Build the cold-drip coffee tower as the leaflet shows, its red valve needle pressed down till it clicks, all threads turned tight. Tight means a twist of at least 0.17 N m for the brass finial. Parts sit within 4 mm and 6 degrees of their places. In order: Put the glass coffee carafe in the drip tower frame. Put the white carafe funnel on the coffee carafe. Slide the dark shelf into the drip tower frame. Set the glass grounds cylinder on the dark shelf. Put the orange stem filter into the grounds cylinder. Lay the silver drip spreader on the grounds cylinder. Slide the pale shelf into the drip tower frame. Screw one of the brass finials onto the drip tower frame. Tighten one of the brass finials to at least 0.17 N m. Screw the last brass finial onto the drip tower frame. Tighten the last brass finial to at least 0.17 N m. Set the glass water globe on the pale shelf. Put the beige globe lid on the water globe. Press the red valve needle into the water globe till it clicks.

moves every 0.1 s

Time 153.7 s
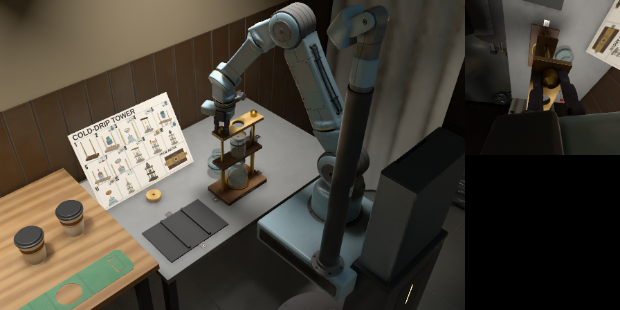C539 R493747581499600500408499540024e538636548

hold
hold
R498501498500522500500e493501492
R497501496499544500500
R495501495499552500500
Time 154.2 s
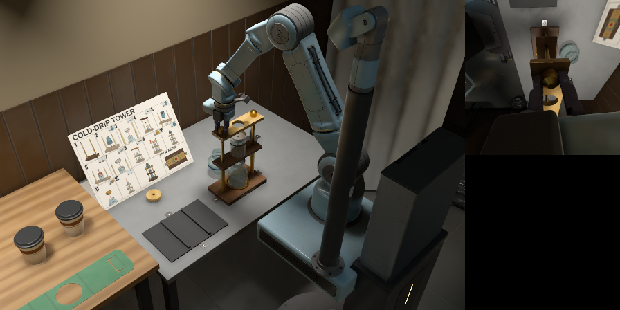C539 R493747581499600500426499567024e536637545

R495501496499553500500
R494501497499553500500
R494501498499553500500e484504485
R494501499499553500500
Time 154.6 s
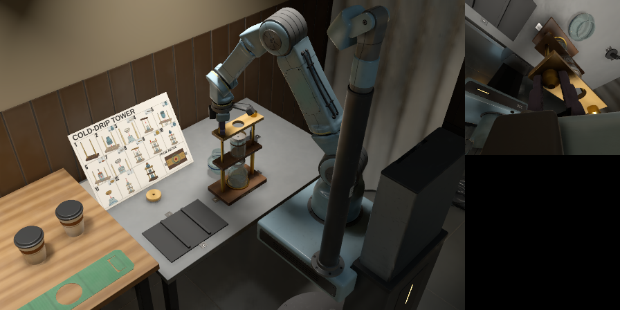C539 R491747580499600500495500600024e530637539

R494501500499554500500
R494501501499554500500
R495501501499552500500
R495501502499554500500
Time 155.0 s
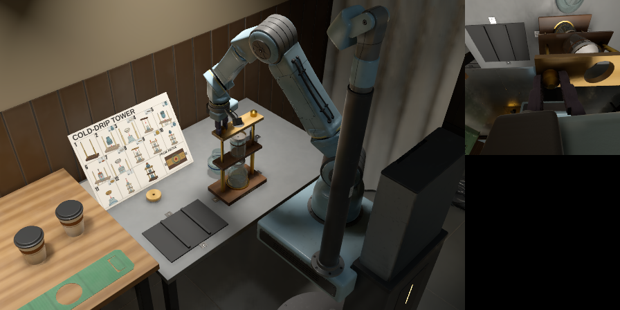C539 R489747581499600501569500573024e524640533

R496501503499553500500
R497500503499553501500e482509486
R498500503499554501500
R499500503499553501500
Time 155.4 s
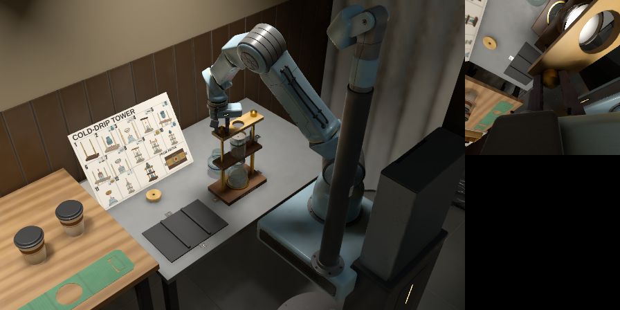C539 R488747583500600501600500502024e517643528

R499500503499551501500
R500500501499539501500
R499500500499526501500
R499500499499519501500
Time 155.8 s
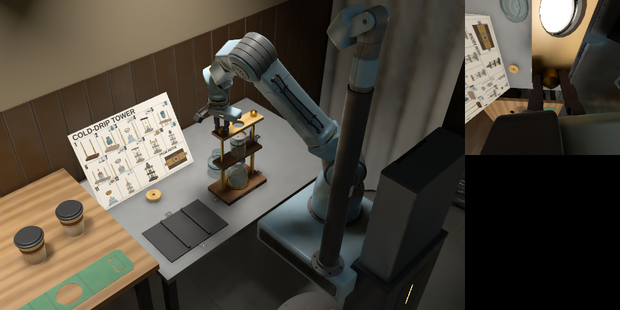C539 R488747585500600500584500447024e511647524

R499500499500518501500
R499500499500518501500
R499500499499521501500
R501500500499533501500e487512489
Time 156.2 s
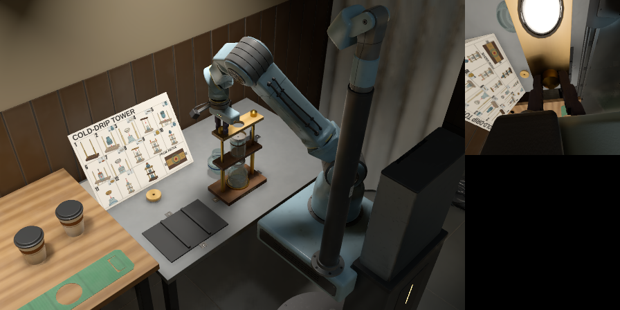C539 R489747585499600500566500425024e509649522

R502500500500546501500
R503500500500551500500
R503500499499554500500
R503500498499553501500
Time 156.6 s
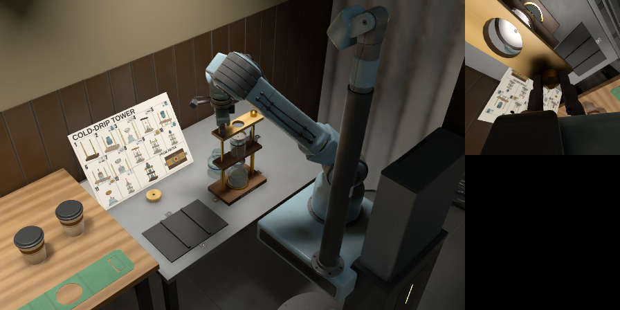C539 R491747586500600500510500400024e501657516

R503500497500554501500
R503500496500553500500
R502500495499552500500
R501500494499554501500
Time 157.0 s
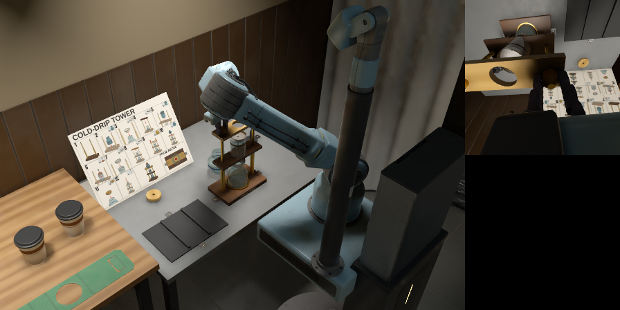C539 R493747585500600500428500431024e493667509

R501500494500553501500
R500501493500553501500
R499501493500553500500e482537487
R498501493499553500500
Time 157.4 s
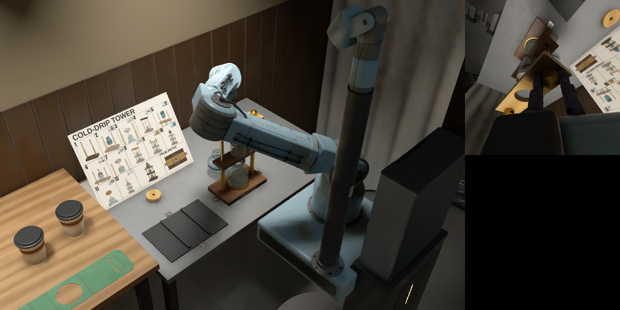C539 R494747583499600500400499493024e486680503

R497501493500550500500
R497501495500531500500
R498501497500511500500
hold
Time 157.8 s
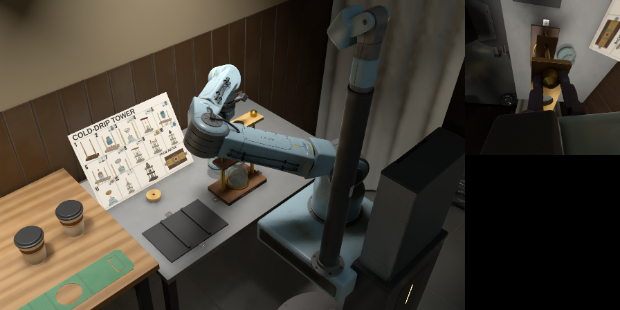C539 R493747581499600500412499548024e482689501

hold
R500500500500500500500
hold
hold
hold
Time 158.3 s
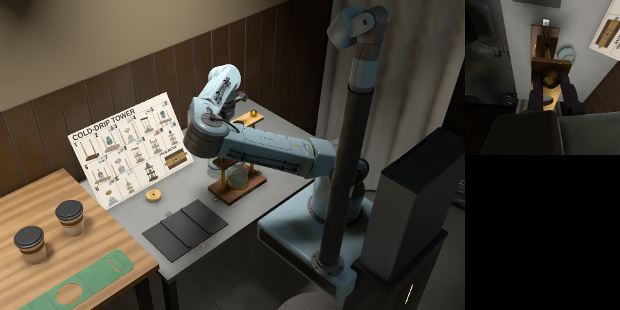C539 R493747581499600500413499549024e482689501

R500500500500500500511
hold
hold
hold
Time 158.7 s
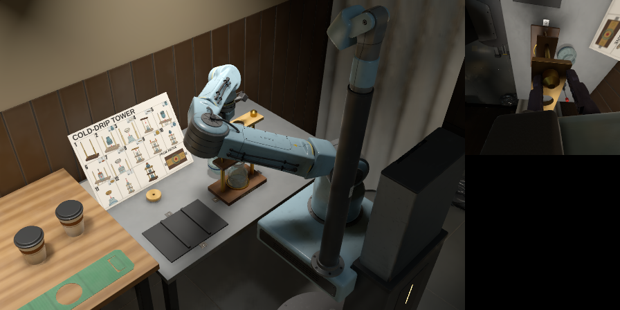C539 R493747581499600500413499549035e482689501

R500500499500498500500
R501500498500495500500
R503501499500485500500
R503501503500466500500
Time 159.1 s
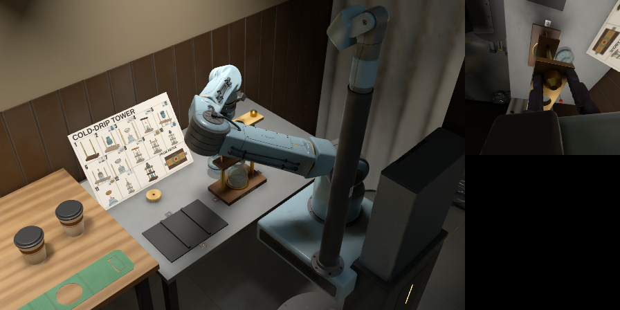C539 R494747581500600500405500532035e483687501

R502500507500451500500
R500499508500447500500
R498499508500446500500
R497499507500444500500
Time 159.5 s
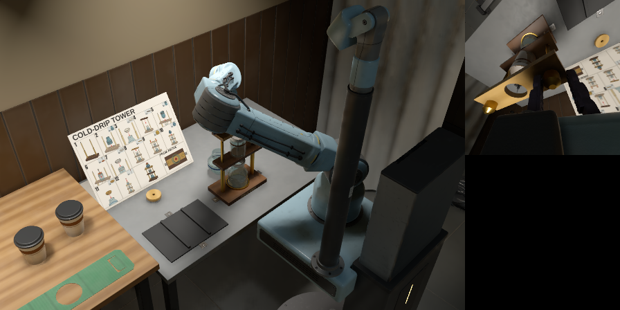C539 R494747584500600500411500453035e489673507

R496500506500445500500
R494500505501445501500
R493499504501446501500
R493499503500445500500
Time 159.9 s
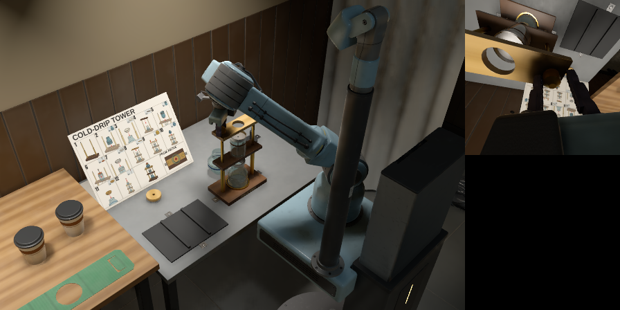C539 R491747586499600500475500403035e497661513

R493500501500446499500
R492500499500446500500
R493499497500445500500e517483514
R494499497501446500500
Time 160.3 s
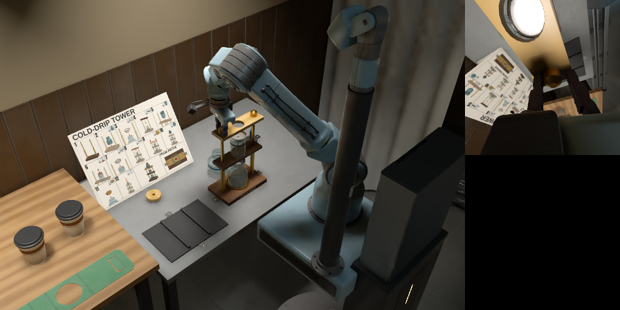C539 R488747586499600500555500417035e506652520

R494500495501446500500
R495500494500445500500
R497500493500446500500
R498500493500446500500
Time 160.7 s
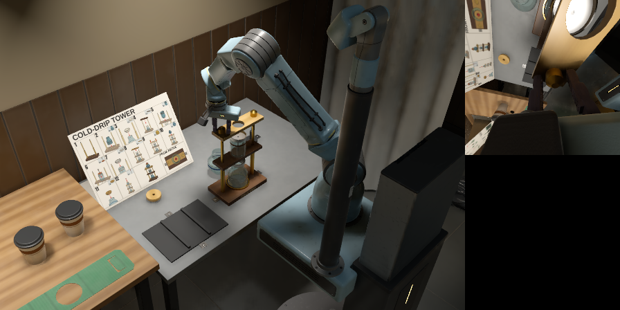C539 R486747584499600500597501475035e514645526

R500500492500446500500
R502500492501446500500e516491510
R503500493501446500500e515492509
R504500493500445500500
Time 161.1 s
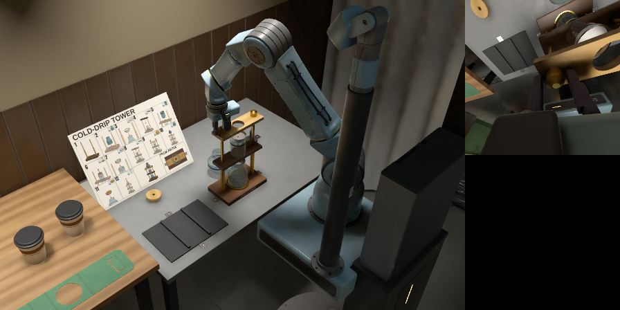C539 R487747580499600500584501554035e521641531

R506500495500445500500
R508500496501446500500
R507500498501446500500
R507500499500445500500
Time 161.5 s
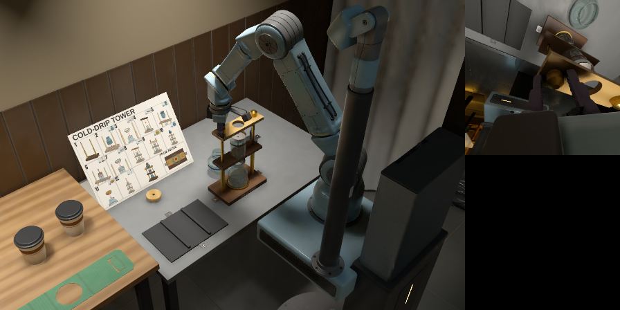C539 R490747578499600500517500599035e529638537

R508500501500445500500
R508500502500445500500e513497512
R507500504501445500500e512498512
R506500505501445500500e513498514
